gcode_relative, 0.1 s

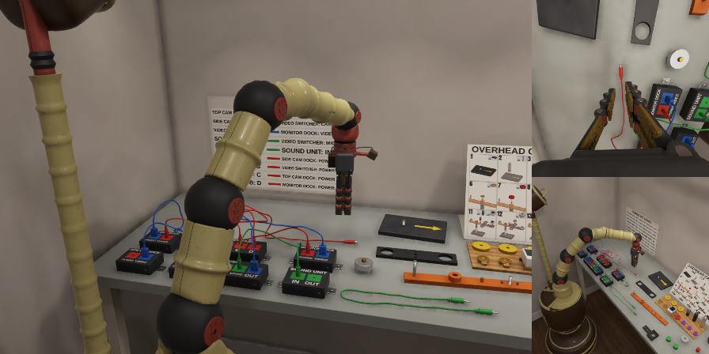R 681 -125 943, 0 1 -100, -96 -28 0, 21. Base. Camera -564 -446 1489, 86 40 -33, 41 -91 -4

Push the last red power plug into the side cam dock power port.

G91 G1 X0.4 Y-3.5 Z-13.1
